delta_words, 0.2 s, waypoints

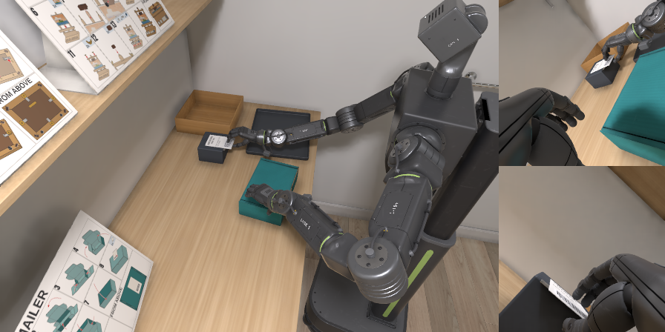R -66 884 1083, -76 64 11, -63 -77 10, 22, tips 13 22 105, 18 56 105, 3 56 105, -10 56 102, -23 60 92. L 48 800 680, -17 95 25, 55 31 -77, 68, tips 12 1 105, 18 -79 105, 3 -79 105, -11 -80 102, -23 -81 89. Base. Camera 1763, 1 69 73, 100 -1 0

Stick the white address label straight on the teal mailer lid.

R left 2 away 1 tipaway 0 close 13t500507500i500492500m500491500r500492500l500492500 L right 1 tipaway 0 close 1t500500500i500500500m500500500r500501500l500501501 B500500500
